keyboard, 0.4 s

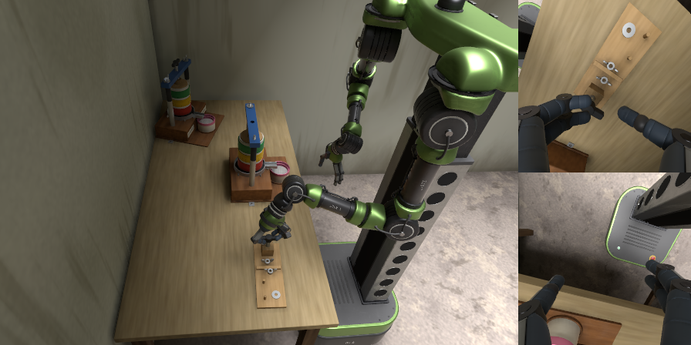R 381 1060 1167, 0 100 0, 46 0 -89, 115, tips 0 -67 145, 12 65 147, -12 65 147. L 93 987 726, 0 100 2, -84 1 -54, 32, tips 0 25 129, 12 -24 131, -12 -25 131. Base. Camera 1135, 4 68 73, 100 -6 0

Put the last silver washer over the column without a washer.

L> d18 f56 s72 q12
